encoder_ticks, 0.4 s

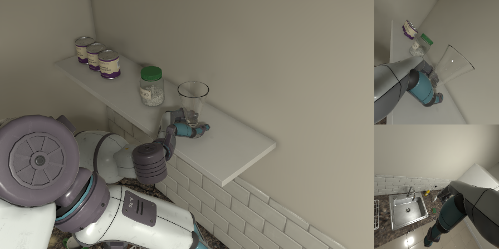R joints 169 6 -78 56 -78 114 -125, 499 101 1811, 0 0 -100, 100 0 0, 119, tips 21 -14 152, 30 130 154, 6 130 155. L joints 37 113 5 111 39 -94 157, 559 739 1591, 82 52 -25, 53 -85 -4, 33, tips 22 -31 153, 30 -84 154, 6 -85 154. Torso joints 504. Camera 541 -184 2274, -2 80 -60, 100 2 1
3971,2119,1160,2689,1158,3342,625,119,21,-14,152,30,130,154,6,130,155,2471,3334,2106,3308,2490,979,3834,33,22,-31,153,30,-84,154,6,-85,154,504

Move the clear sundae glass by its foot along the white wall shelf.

3971,2120,1160,2689,1158,3342,625,119,21,-14,152,30,130,154,6,130,155,2470,3334,2107,3308,2491,979,3834,23,21,-38,153,30,-84,154,6,-77,154,504
